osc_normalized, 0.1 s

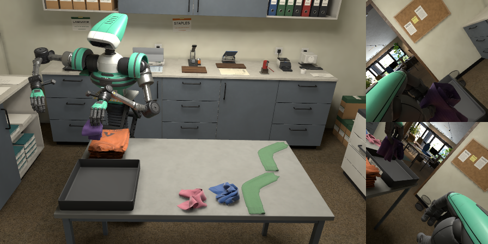R 450 -257 224, 30 22 -93, 74 57 37, 21, tips 15 29 124, 21 65 125, 4 65 125, -13 65 122, -28 68 110. L 559 142 245, 47 5 -88, -87 -13 -47, 8, tips 17 -40 123, 21 -64 126, 3 -61 125, -12 -56 122, -28 -57 109. Base. Camera 1935 938 1012, -88 -19 -44, -23 97 3

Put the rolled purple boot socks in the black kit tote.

[0.000, 0.000, 0.000, 0.000, 0.000, 0.000, 0.57, 0.000, 0.000, 0.000, 0.000, 0.000, 0.000, 0.000, 0.000, 0.000, 0.000, 0.000, 0.000, 0.000, 0.000, 0.000, 0.077, 0.022, -0.010, 0.005, -0.009, 0.007, 1.00, 0.000, 0.000, 0.000, 0.000, 0.000, 0.000, 0.000, 0.000, 0.000, 0.000, 0.000, 0.000, 0.000, 0.000, 0.000, 0.000, 0.000, 0.000]
